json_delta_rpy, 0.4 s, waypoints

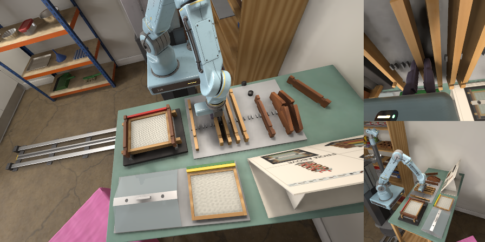R 469 205 47, 1 1 -100, -1 100 1, 11. Base. Camera 821 139 650, -51 -11 -86, 11 98 -19

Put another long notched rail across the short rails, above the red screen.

{"arm": {"position": {"x": 6.8, "y": -28.3, "z": 65.9}, "rotation": {"roll": 0.0, "pitch": 0.0, "yaw": 15.2}, "grip": 0.00}, "base": {"forward": 0.0, "left": 0.1, "turn_left": 0.0}}
